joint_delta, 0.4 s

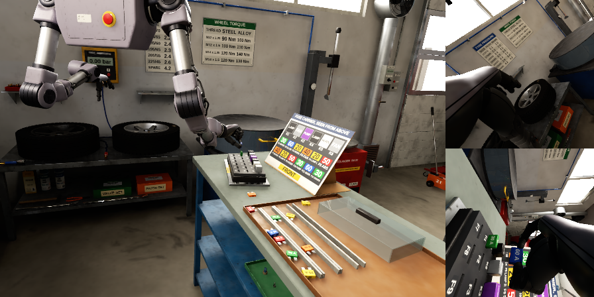R joints -26 17 82 -85 -36 67, 338 -471 121, 17 -78 -60, 97 2 25, 14, tips 15 26 108, 22 65 110, 5 45 62, -12 43 56, -28 40 51. L joints -25 5 135 0 -45 -2, 408 288 310, 47 8 -88, -88 10 -46, 96, tips 15 12 123, 26 -105 124, 5 -106 125, -16 -106 122, -40 -102 103. Torso joints 714. Base. Camera -1001 -590 508, 94 15 -29, 18 -98 5

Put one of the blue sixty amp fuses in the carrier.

R509532388226449745486t503512495i499488494m500500500r500500499l500500500 L500501500500500500500 B500500500
